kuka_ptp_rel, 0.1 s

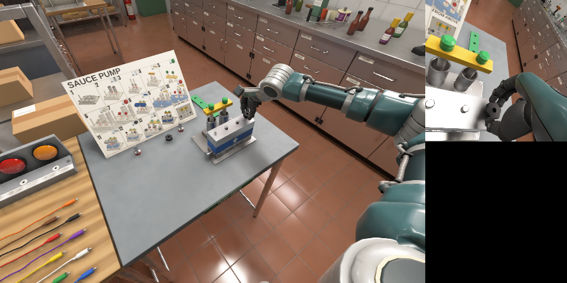R joints 81 72 -90 95 62 -52 43, 590 -376 988, 0 1 -100, 99 -16 0, 24, tips 15 28 124, 24 67 125, 6 67 125, -10 40 64, -21 39 58. Torso joints 753. Base. Head -23 49. Camera 125 -36 1471, 61 -25 -75, -39 -92 0

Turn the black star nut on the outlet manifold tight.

PTP_REL {A1 -0.37, A2 -2.36, A3 0.66, A4 -0.06, A5 -3.32, A6 -7.50, A7 11.27}
GRIP(8.1)
SET_ring({ring_x 0.0, ring_y 0.0, ring_z -1.4})
SET_little({little_x 0.6, little_y 0.0, little_z -1.8})
